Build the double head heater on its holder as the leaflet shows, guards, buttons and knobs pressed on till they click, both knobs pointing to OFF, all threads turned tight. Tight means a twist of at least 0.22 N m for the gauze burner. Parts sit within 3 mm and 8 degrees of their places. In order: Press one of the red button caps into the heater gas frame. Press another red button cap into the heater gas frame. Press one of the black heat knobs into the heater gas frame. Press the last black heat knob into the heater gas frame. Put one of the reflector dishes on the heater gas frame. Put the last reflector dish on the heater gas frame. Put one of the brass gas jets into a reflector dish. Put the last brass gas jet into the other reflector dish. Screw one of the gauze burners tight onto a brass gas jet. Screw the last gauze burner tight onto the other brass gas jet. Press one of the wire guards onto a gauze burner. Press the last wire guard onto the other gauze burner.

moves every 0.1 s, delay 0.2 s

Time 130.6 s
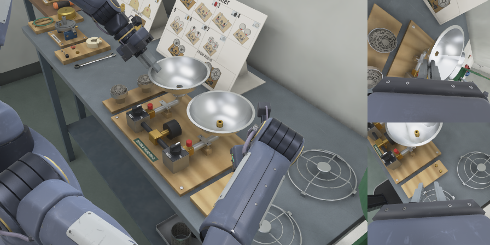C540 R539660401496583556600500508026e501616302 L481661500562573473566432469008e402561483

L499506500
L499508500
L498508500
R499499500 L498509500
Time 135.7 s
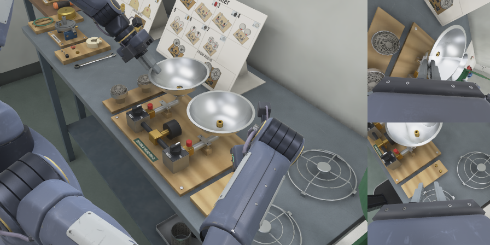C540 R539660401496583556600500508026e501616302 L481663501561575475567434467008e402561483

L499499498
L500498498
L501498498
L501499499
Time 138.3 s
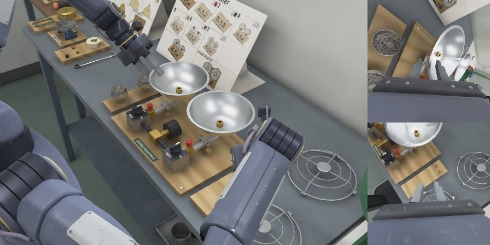C540 R539662404496583556600500508026e503617304 L479664502561575475567434467036e401561483

R508522538 L460476516
R509524539 L454485518
R508527536 L453492520
R506529529 L455496519
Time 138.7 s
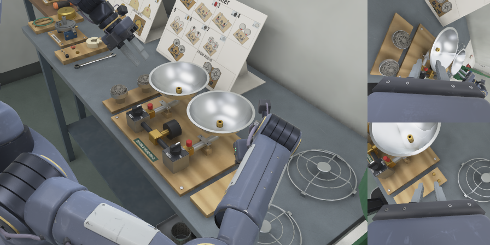C540 R544672420496583556600500508026e512622318 L462653509561575475567434467036e389555480

R504525516 L466497513
R501520506e503517509 L475497509
R500511501e501512504 L486498505
Re500502500
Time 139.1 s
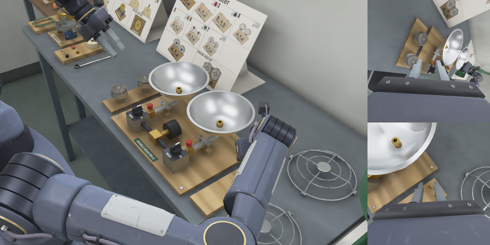C540 R546683429496583556600500508026e515629326 L448651515561575475567434467036e383554480

hold
hold
hold
hold
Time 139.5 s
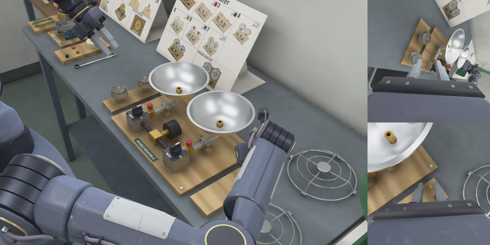C540 R546685429496583556600500507026e515630326 L446651516561575474567434467036e382555479

R499506499
R500512499500500500474
R500509499
hold
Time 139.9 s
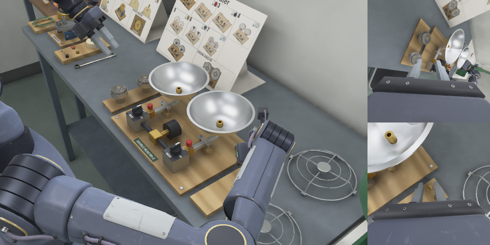C540 R546687429496583556600500508026e515631326 L446651516561575474567434467036e382555479

hold
R499499500
hold
hold
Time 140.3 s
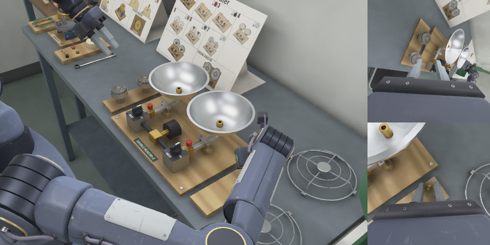C540 R546688429496583556600500507012e515632326 L446651516561575474567434467036e382555479

hold
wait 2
R499489499
R500478499
R501467498500502500500
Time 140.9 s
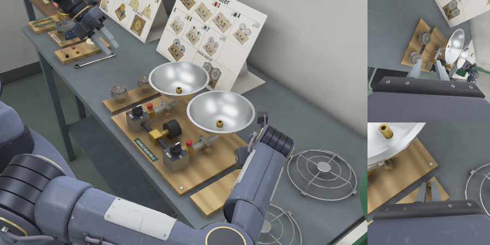C540 R546687429496583556600500507011e515631326 L446651516561575474567434467036e382555479

R501457498500504500500
R500451500500508500500
R498450504500511500500e498470501
R493450510500513500500
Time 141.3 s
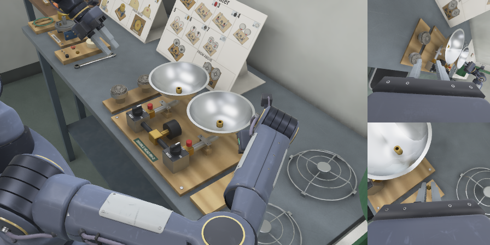C540 R547670428500583556600500501011e514620325 L446651516561575474567434467036e382555479

R488453517500514500500
R482460524500514500500
R478465530500514500500
R474473534500514500500
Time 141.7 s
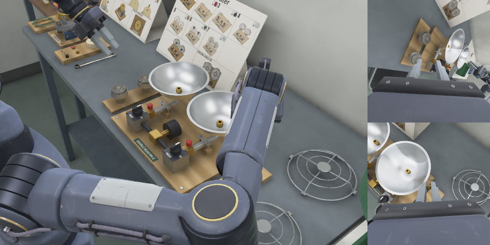C540 R542650436511583554598500480011e513604329 L446651516561575474567434467036e383554480

R471479537500514500500
R471486538501513500500e497478539
R470491539501514500500e497483543
R469496539500514500500e496486548
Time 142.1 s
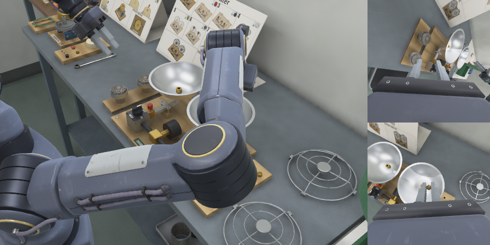C540 R531641452522583551592500461011e512591344 L446651516561575475567434467036e383554480

R470499538500514499500e494490550
R470503538500514500500
R470507537500514500500
R470511537501514500500
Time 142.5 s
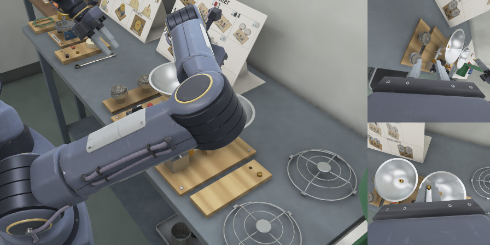C540 R516641472533583544580500440011e509586366 L446651516561575475567434467036e383554480

R470516537501514500500
R473521533500513499500
R475526530500513499500
R481532523501510500500e487521539
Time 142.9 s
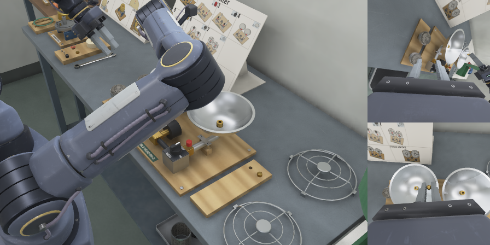C540 R505648486541583537567500426011e502588390 L446651516561575475567434467036e383554480

R486536516501507500500e492524530
R493532507500504500500
R497524502
R499513499
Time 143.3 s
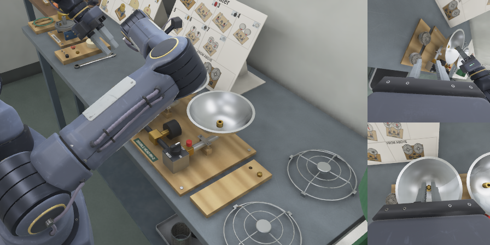C540 R499664494546583532558499419011e497596403 L446651516561575474567434467036e383554480

hold
hold
hold
hold
hold
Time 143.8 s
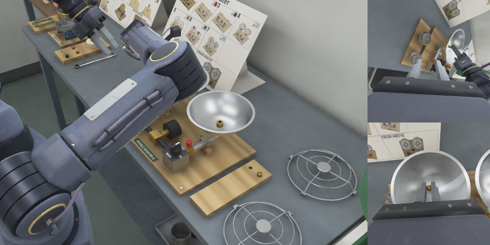C540 R499666494545583532558500419011e498598404 L446651516561575474567434467036e383554480

R500498498
hold
R500499498
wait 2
R500502498
R500504498
R500505498
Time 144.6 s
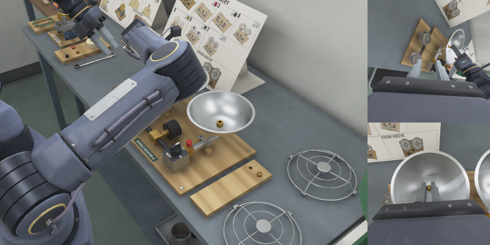C540 R499666494545583532558500419011e498598404 L446651516561575474567434467036e383554480

R500504499
hold
hold
hold
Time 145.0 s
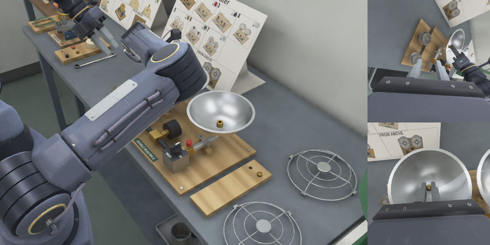C540 R499668494545583532558500419011e498599404 L446651516561575474567434467036e383554480

R500502498
R500504498
R500503498
hold
hold
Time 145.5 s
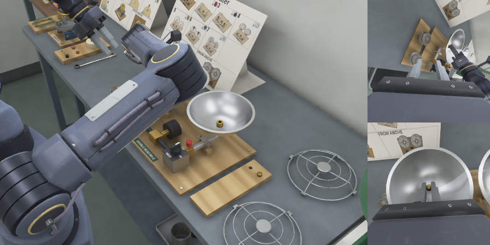C540 R499670494545583532558500419011e498600404 L446651516561575474567434467036e383554480

R500500499500501500515
hold
hold
hold
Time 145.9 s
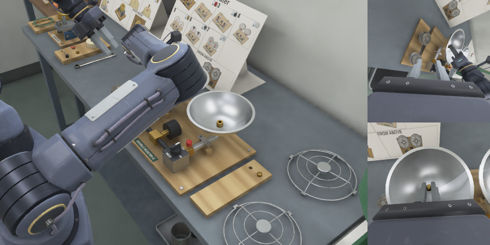C540 R499670494546583532557500418013e498600405 L446651516561575474567434467036e383554480

hold
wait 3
R499489498
R500478497
R504469493501498500500
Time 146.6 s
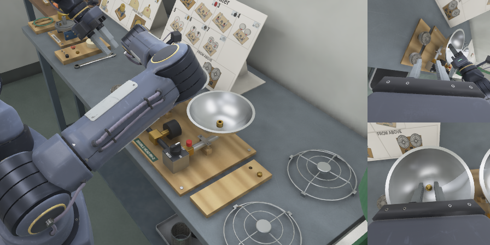C540 R499670494546583531557499418026e498599404 L446651516561575474567434467036e383554480

R509464486501496500500
R517465477500492500500
R522470470500488500500
R526476465500487500500e520490449
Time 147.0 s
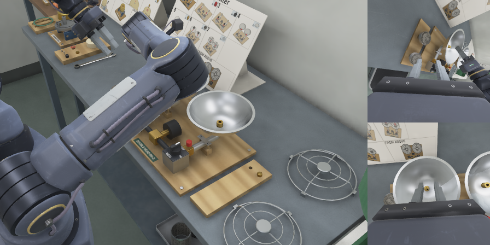C540 R502656490544583534561500421026e501591394 L446651516561575474567434467036e383554480

R528481462500486500500e519494446
R528487462500486501500e515497446
R529490461500486501500e512500446
R529494460500486500500e510505448
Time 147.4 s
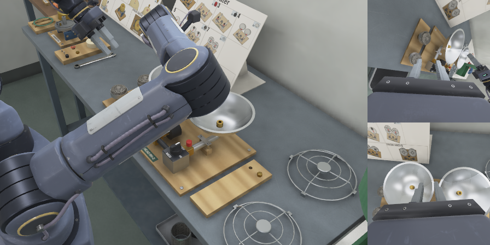C540 R513646475536583543576500435026e508587371 L446651516561575474567434467036e383554480

R528498460500486500500
R529502459499486500500
R528505460500486500500
R528508461500485500500e504523458
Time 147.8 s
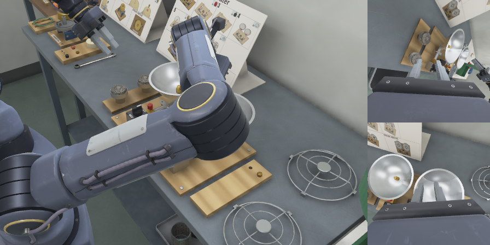C540 R526644457526583549588500453026e511589348 L446651516561575474567434467036e383554480

R528512461500486500500e504528463
R527516463500486500500e503530468
R525520464500486500500e502532472
R523526465500485500500
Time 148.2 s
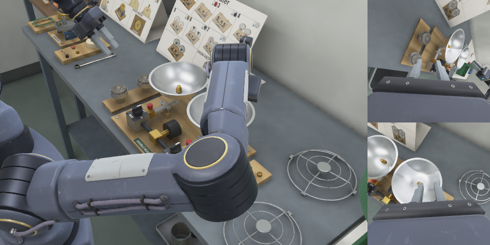C540 R539649440515583554596500473026e513600331 L446651516561575474567434467036e383554480

R520531469499485499500
R517537475499486499500
R513542480500487500500
R506543488500489500500
